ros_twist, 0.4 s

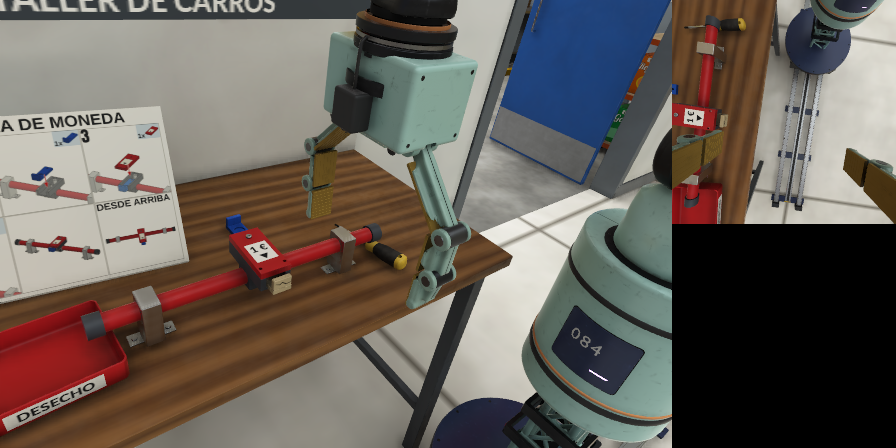R 571 -179 1091, -1 0 -100, 0 100 0, 176. Base. Camera 889 128 1420, -55 -63 -55, -80 59 12

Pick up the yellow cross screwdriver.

twist: {linear: {x: 0.000, y: 0.000, z: 0.000}, angular: {x: 0.00, y: 0.00, z: 0.00}}
gripper: {position: 0.176}
cmd_vel: {linear: {x: -0.186, y: 0.002}, angular: {z: -0.006}}
